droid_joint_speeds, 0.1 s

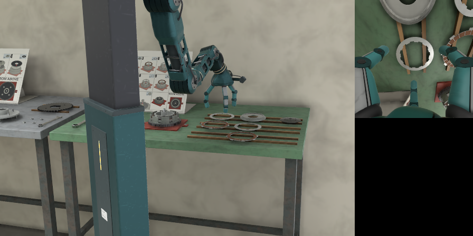R joints -32 20 92 -18 -77 -154, 494 218 905, 0 0 -100, -100 -7 0, 120, tips 0 -68 153, 59 34 152, -59 34 153. Torso joints 743. Base. Camera -745 -1385 1404, 51 82 -26, 84 -54 -3

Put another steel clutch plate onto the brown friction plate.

[0.01, -0.04, -0.02, 0.00, 0.06, 0.01, 0.19, 0.000, 0.000, 0.000, 0.000, 0.000, 0.000, 0.000, 0.000, 0.000, 0.000, 0.000, 0.000, 0.00]
